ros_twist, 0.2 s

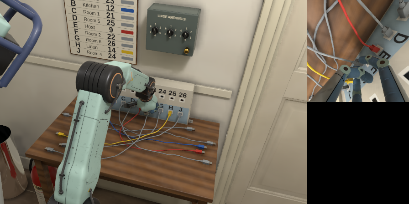R 593 -59 71, 47 -1 -88, 88 0 47, 18, tips 0 25 110, 13 3 142, -13 3 142. Base. Camera -409 -289 843, 80 17 -57, 24 -97 6

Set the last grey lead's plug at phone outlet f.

twist: {linear: {x: 0.028, y: 0.004, z: -0.024}, angular: {x: -0.01, y: -0.02, z: 0.03}}
gripper: {position: 0.004}
thumb: {thumb_x: 0.000, thumb_y: 0.000, thumb_z: 0.000}
index: {index_x: 0.000, index_y: 0.000, index_z: 0.000}
middle: {middle_x: 0.000, middle_y: 0.000, middle_z: 0.000}
cmd_vel: {linear: {x: 0.000, y: 0.000}, angular: {z: 0.00}}
